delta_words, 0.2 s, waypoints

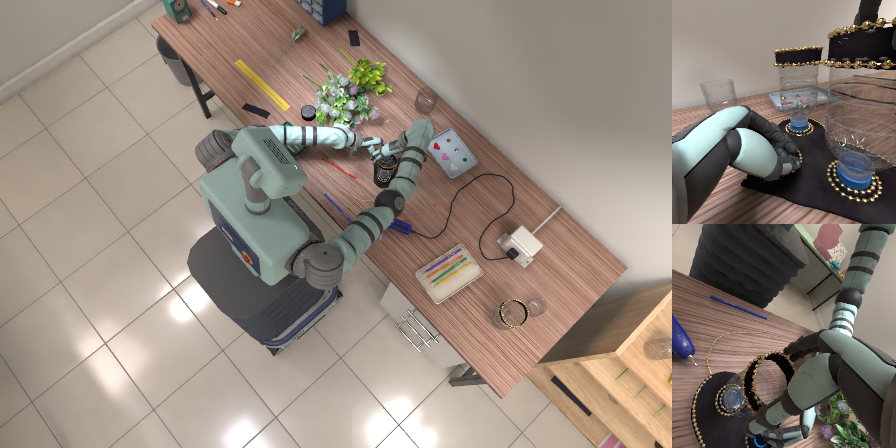R 199 1616 791, 0 100 0, -100 0 -7, 81, tips 13 -9 104, 18 88 104, 4 88 106. L 198 1728 858, 52 70 -48, -79 19 -58, 4, tips 12 -31 104, 17 -48 106, 4 -47 105. Base. Camera 1753, 1 95 32, 100 -1 0

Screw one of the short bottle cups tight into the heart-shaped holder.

R right 1 tipaway 0t500500500m500500500 L down 3 tipaway 0 open 1t500500500m499500501 B500500500
